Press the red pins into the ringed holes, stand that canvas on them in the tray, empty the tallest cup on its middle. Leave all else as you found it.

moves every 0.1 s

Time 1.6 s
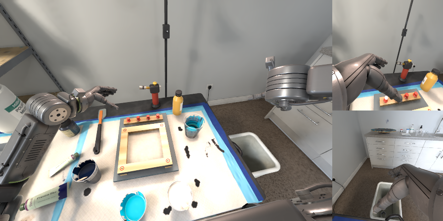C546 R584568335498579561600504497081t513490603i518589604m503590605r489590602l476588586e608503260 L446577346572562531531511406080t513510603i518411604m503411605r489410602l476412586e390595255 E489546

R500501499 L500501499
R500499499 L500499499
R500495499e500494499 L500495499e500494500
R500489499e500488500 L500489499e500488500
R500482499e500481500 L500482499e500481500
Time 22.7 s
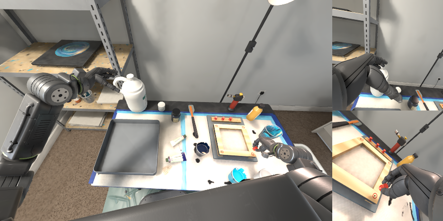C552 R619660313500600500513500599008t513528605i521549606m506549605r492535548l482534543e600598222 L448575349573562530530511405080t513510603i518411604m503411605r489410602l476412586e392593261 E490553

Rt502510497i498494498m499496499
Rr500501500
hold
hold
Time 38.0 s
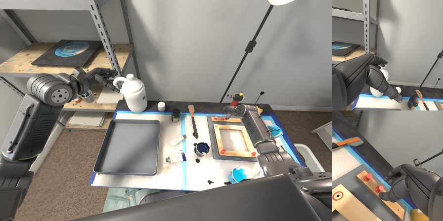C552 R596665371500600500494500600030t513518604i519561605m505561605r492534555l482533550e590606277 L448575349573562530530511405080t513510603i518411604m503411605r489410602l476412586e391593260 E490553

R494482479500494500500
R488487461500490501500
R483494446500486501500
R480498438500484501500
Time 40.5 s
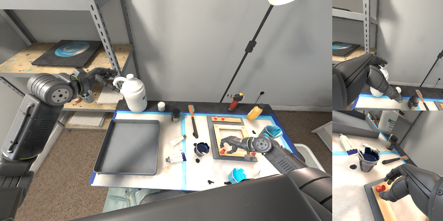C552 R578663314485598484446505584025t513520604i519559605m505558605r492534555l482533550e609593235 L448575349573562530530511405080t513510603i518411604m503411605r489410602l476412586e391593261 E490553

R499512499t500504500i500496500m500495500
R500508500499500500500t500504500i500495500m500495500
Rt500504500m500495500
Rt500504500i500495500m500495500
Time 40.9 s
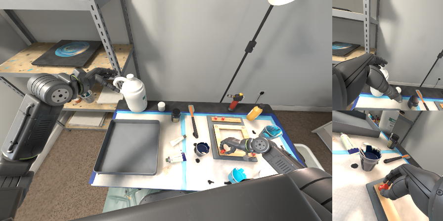C552 R578666313484597483446506584015t513525604i519553605m505552605r492534555l482533550e608595236 L448575349573562530530511405080t513510603i518411604m503411605r489410602l476412586e392593261 E490553

Rt500504500i500495500m500495500
Rt499500500i500495500m501500500
Ri500495500
R500502501
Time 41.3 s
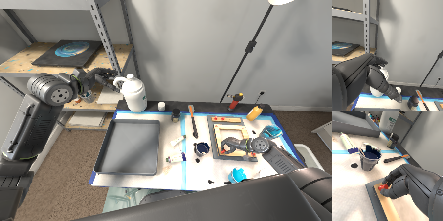C552 R578666313484597483446506584012t512526605i520548606m506551606r492534555l482533550e608595236 L448575349573562530530511405080t513510603i518411604m503411605r489410602l476412586e391593261 E490553

R500502500503500498500t501507498i500499499m500496498
R499502499505500495500t502512497i499498499m499494498r500500498l500500498
R498502498509500491500t502510498
R496501497511500489500t501510497i499497498r500500497l501500498
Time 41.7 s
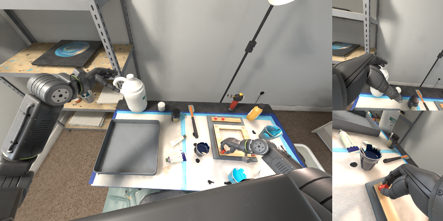C552 R578666313489599488446504584009t513528604i519548606m505550605r492534554l482533549e608594234 L448575349573562530530511405080t513510603i518411604m503411605r489410602l476412586e391593261 E490553

R496501497511500490500i500495498m500494498l501501498
R497501497509500492500t501510497r500500498
R498502499506500495500t500511497i499495498m500493497r500500498l500500498
Rr500500498l500500498
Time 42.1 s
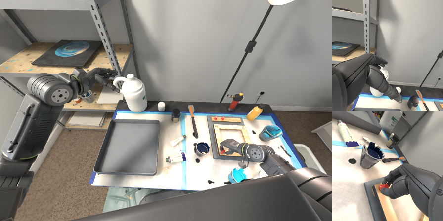C552 R577666312499600499447500585008t513528604i520547605m505550606r492534551l482534546e606595228 L448575349573562530530511405080t513510603i518411604m503411605r489410602l476412586e392593261 E490553

Rr500500498
R501502501
Ri499496499r500501498l500501498
hold
R501504501
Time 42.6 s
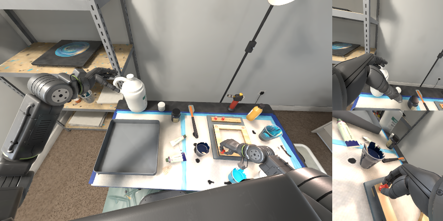C552 R577666312500600500447500585008t513528605i519548605m505550606r492535548l482535543e605595228 L448575349573562530530511405080t513510603i518411604m503411605r489410602l476412586e392593261 E490553

R501507501
R501509501r500501499l500501499
R501512500t501512496
R501514500
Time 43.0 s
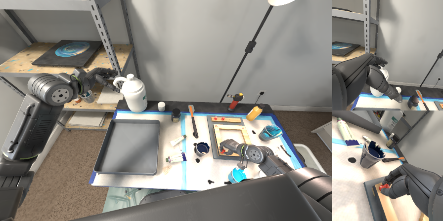C552 R577667312500600500447500585005t513530604i519546605m505549605r492535547l482535543e605596228 L448575349573562530530511405080t513510603i518411604m503411605r489410602l476412586e392593261 E490553

R501515500r499501499
R501513499i500497499
R502515499
R502515499
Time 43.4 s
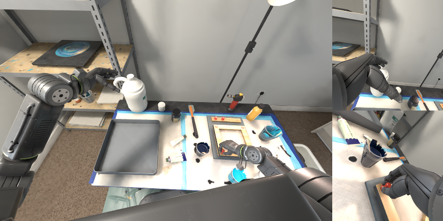C552 R577669313500600501447499585005t513531603i520546605m505551605r491536547l482536542e605596229 L448575350573562530530511405080t513510603i518411604m503411605r489410602l476412586e392593262 E490553

R502514499t501506498i499498499m500494498
Rt500505499r500500501l501499501
Ri500499500m500494499r500499502l501499502
hold
hold
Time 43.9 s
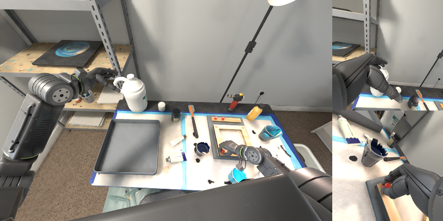C552 R577670313500600501447499585005t514530604i520545605m506550605r491535549l482535544e605597229 L448575350573562530530511405080t513510603i518411604m503411605r489410602l476412586e392593262 E490553

R502509500t499504499m500496499r500500501
R502507500t500502500m500499500r500500499
R502506500t500499500i500501500m500501500r500500499
R502505500i500502500m500502500
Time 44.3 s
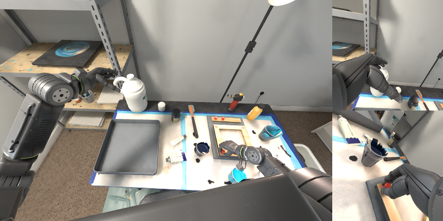C552 R577670312500600500447499585006t514530604i520546605m506551605r491535549l482535544e605597229 L448575350573562530530511405080t513510603i518411604m503411605r489410602l476412586e392593262 E490553

R502504500t500498500i500503500m500502500
R502502500t500497500i500503500m500503500
R501493500t499492500i500509500m500507500r500500501
R501484502t499487501i501514501m500510501r500500503l500499502
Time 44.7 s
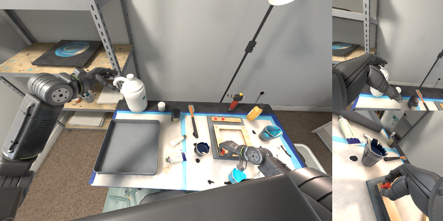C552 R577668312500600500447500585017t514525604i520552604m506556605r491535549l482534544e605596228 L448575349573562530530511405080t513510603i518411604m503411605r489410602l476412586e392593261 E490553

R503476509500501500500t499491501i500512501m500507501l500498503
R506474518500504500500t499496500i500506500m500503500r500500503
R512483534500508500500t499500500i500501500r500500503l501499502
R517493550500512500500i500499500r500500502
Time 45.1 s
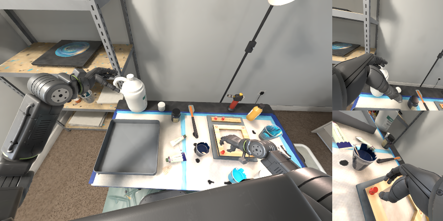C552 R579661319500600500451500587030t513518604i520561605m506561605r492535553l482532548e606595230 L448575349573562530530511405080t513510603i518411604m503411605r489410602l476412586e392593261 E490553

R521501562500515500500r500500502l500500501
R522503567500516500500l500500501
R523504569500516500500l500500501e485523551
R522504569500516499500r500499501l500500501
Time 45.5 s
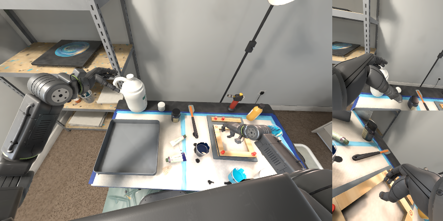C552 R586661340499600500467500595029t512519604i520560605m506561605r492535554l482532549e603602245 L448575349572562530530511405080t513510603i518411604m503411605r489410602l476412586e391593261 E490553

R522504569500517499500
R522504569500517499500l500500501
R522505567500516500500
R520506563501515500500
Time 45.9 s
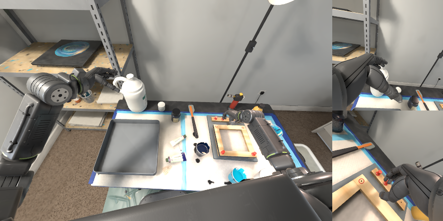C552 R593662362499600499486501599029t512519604i520560605m506561605r492534555l482532550e597606265 L448575349572562530530511405080t513510603i518411604m503411605r489410602l476412586e391593261 E490553

R516512548501511499500
R509517531501507499500
R505516515500504499500
hold
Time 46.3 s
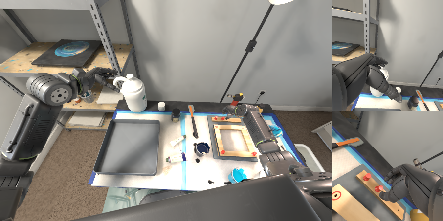C552 R596666371500600499494501600029t512519604i520560605m506561605r492534555l482532550e591606278 L448575349573562530530511405080t513510603i518411604m503411605r489410602l476412586e391593260 E490553

hold
R501503502
hold
hold
R501509502
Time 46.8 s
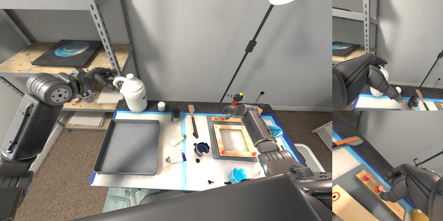C552 R596666372500600499494501600029t512519604i520560605m506561605r492534555l482532550e590606278 L448575349573562530530511405080t513510603i518411604m503411605r489410602l476412586e391593260 E490553

R501514502t500502500i500498500m500498500
R500519503t500504500i500495500m500495500
R500519503t500504500
R500514503t500504500i500495500m500495500
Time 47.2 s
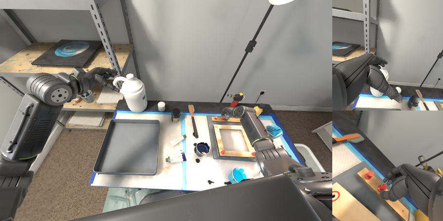C552 R596671372500600499494501600021t512522604i520555605m506556605r492534555l482532550e588606280 L448575349573562530530511405080t513510603i518411604m503411605r489410602l476412586e391593260 E490553

Rt500504500i500495500m500495500
R501504502i500495500m500495500
Rt500503500i500495500m500495500
Rt500504500i500495500m500495500
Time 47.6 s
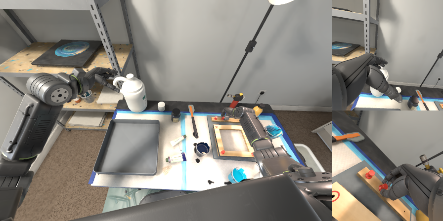C552 R596672372500600500494500600012t513526604i520550606m506550605r492534555l482532550e587606281 L448575349573562530530511405080t513510603i518411604m503411605r489410602l476412586e391593261 E490553

Rt500504500i500495500m500495500
Rt500501500i499499500m500499500
R501501501t501505499i499497499m499498499
R501494501t501510497i499495498m499496498r500500498l501501498
